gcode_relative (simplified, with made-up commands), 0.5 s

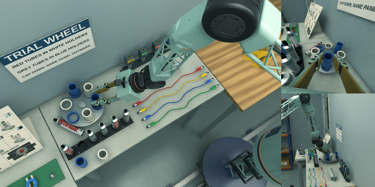R 725 666 1017, 39 67 -63, 86 -50 0, 44. Base. Camera 263 751 2099, 31 -24 -92, -53 -85 4

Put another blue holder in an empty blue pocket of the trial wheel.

G91 G1 X0.1 Y0.1 Z-7.1 A0.0 B0.0 C0.0 S39.2
